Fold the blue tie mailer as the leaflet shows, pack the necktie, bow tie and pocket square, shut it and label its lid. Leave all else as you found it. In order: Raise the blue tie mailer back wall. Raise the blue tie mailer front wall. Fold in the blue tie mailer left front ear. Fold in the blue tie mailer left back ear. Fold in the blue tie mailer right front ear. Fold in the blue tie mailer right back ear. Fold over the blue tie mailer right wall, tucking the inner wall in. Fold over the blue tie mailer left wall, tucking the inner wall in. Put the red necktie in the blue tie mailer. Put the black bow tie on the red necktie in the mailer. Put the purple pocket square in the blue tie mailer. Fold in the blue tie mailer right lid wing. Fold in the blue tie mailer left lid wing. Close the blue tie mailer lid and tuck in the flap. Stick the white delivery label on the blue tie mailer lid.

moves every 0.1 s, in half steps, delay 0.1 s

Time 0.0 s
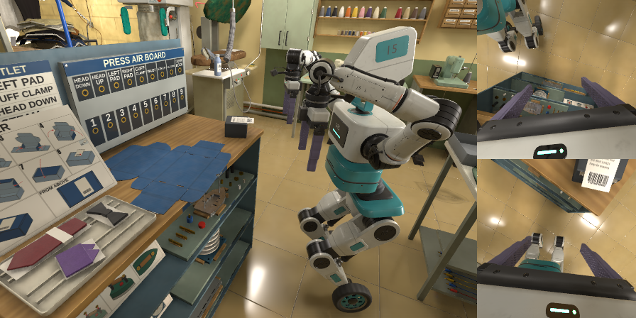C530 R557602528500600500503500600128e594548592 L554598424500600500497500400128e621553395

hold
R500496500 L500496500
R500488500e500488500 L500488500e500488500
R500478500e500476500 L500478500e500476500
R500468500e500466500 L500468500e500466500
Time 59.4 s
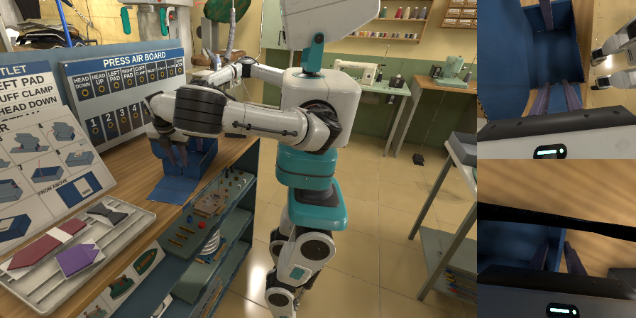C530 R460629497500600500521500598033e507551555 L449617444507592538598501479033e481538355

hold
hold
hold
R500504500
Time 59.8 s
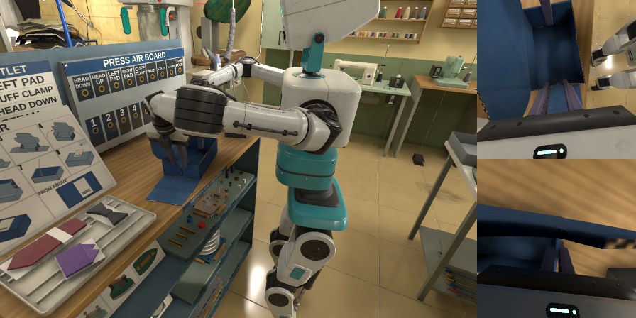C530 R460628498500600500521500598009e507551556 L449617444507592538598501479033e481538355

R500504504
R500504509
R501504512
R502504514
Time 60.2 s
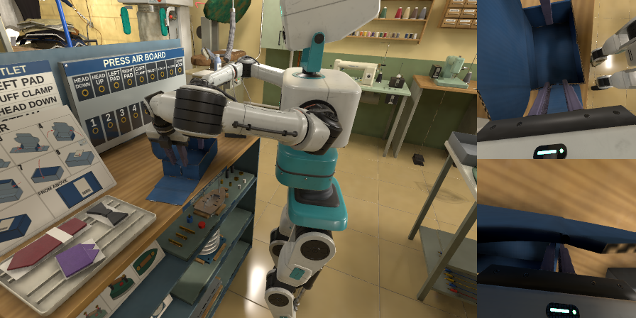C530 R461628499500600500521500598009e508551556 L448617443507592538598501479033e481538355

hold
hold
hold
L503516504
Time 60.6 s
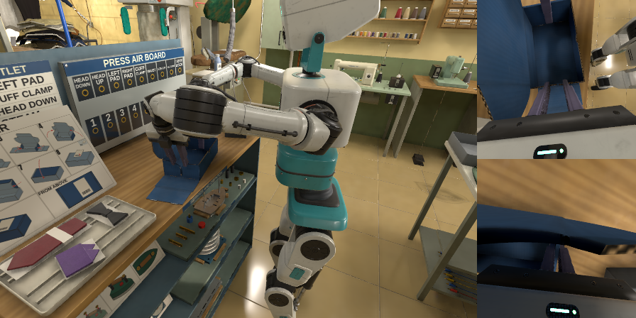C530 R461628499500600500521500598009e508551557 L448617443507592538598501479034e481538355

L503512508
L503494508
L507474508501498498489
L527454531515490501500
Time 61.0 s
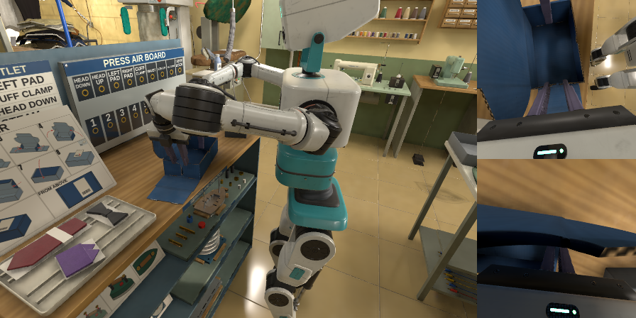C530 R461628500500600500521500598009e509551557 L449614445508592538598500480034e481537356

L549450556530480501475
L553464580541472502500e520492472
L547480588543470503466e512492484
L534490569535478501500e504496497
